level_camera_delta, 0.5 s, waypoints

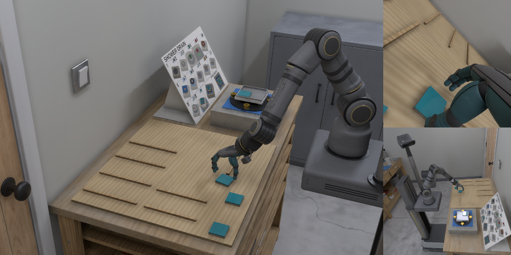R 125 901 1261, -2 100 1, -84 -2 54, 59, tips 13 3 105, 18 75 105, 4 75 105. Base. Camera 947, 1 50 86, 100 -2 0

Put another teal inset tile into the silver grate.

R501522500500500500501t500500500i500500500 B500500500
